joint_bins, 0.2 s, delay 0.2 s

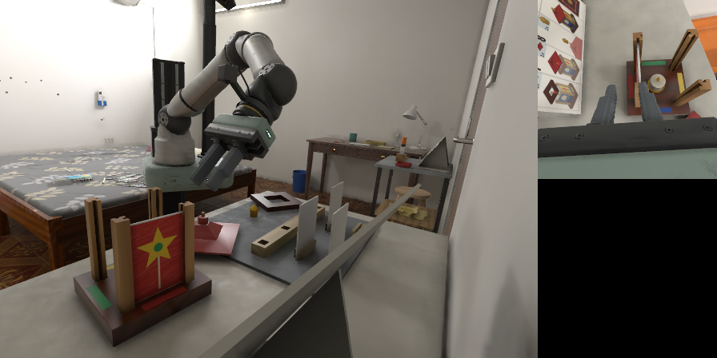R joints -35 50 -44 77 -15 47 -99, 716 -45 205, 31 -65 -70, -90 -43 0, 28. Torso joints 463. Base. Camera 1138 -149 320, -87 44 -25, 43 90 7

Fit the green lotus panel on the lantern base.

114 131 129 129 127 132 138 66 128 128 128 128
